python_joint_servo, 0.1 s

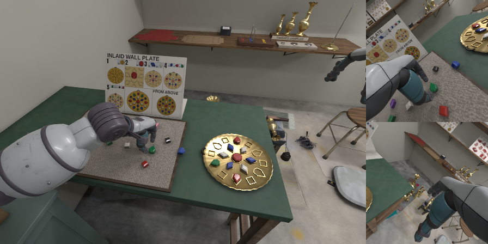R joints 56 91 -21 102 -95 64 -167, 643 -613 1140, 0 0 -100, 100 0 0, 119, tips 21 -13 152, 30 130 154, 6 130 155. L joints 70 44 -56 121 40 -74 38, 661 79 914, 4 -1 -100, -90 44 -4, 21, tips 22 -29 153, 23 -86 155, 9 -55 93. Torso joints 467. Base. Camera 206 -9 1433, 74 -8 -67, -11 -99 0
right.servo_j([0.969, 1.592, -0.363, 1.786, -1.656, 1.110, -2.909])
right.gripper.move(0.119)
right.move_thumb(0.021, -0.013, 0.152)
right.move_index(0.030, 0.130, 0.154)
right.move_middle(0.006, 0.130, 0.155)
left.servo_j([1.230, 0.771, -0.974, 2.112, 0.694, -1.291, 0.662])
left.gripper.move(0.021)
left.move_thumb(0.022, -0.029, 0.153)
left.move_index(0.023, -0.086, 0.155)
left.move_middle(0.009, -0.055, 0.093)
torso.move(0.467)
base.move(0.000, 0.000, 0.000)

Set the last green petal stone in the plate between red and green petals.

right.servo_j([0.969, 1.590, -0.363, 1.786, -1.657, 1.111, -2.909])
left.servo_j([1.248, 0.798, -0.978, 2.075, 0.833, -1.184, 0.464])
left.gripper.move(0.020)
left.move_thumb(0.022, -0.030, 0.153)
left.move_middle(0.008, -0.054, 0.093)
